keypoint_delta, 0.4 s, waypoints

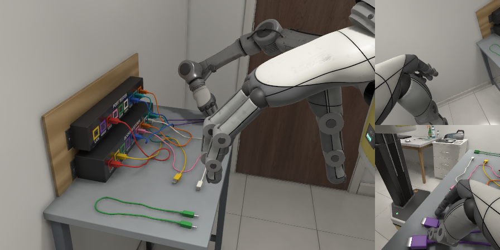R 150 569 1168, 57 82 -1, -4 1 -100, 15, tips 15 29 134, 16 74 136, 7 47 80, -11 44 71. L 98 189 287, 0 100 0, 100 0 -8, 104, tips 9 10 133, 25 -112 135, 6 -113 135, -11 -113 131. Base. Camera 585, 2 46 89, 100 -4 0

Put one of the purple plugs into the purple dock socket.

R501502501500499492500499505t500503501i501493500m500500499r499500500 L500500500500500501500500501 B500500500
